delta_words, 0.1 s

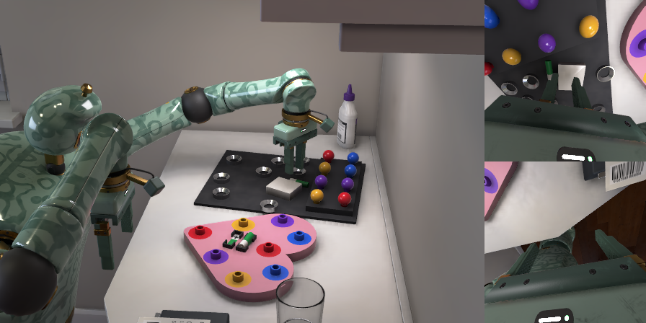R -230 649 982, 0 100 0, -12 0 -99, 110. L 125 726 1441, 0 100 1, -72 1 -70, 27. Base. Camera 808, 0 44 90, 100 1 0

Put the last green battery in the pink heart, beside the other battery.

R right 0 L right 14 down 6 away 30 ccw 9 B500500500
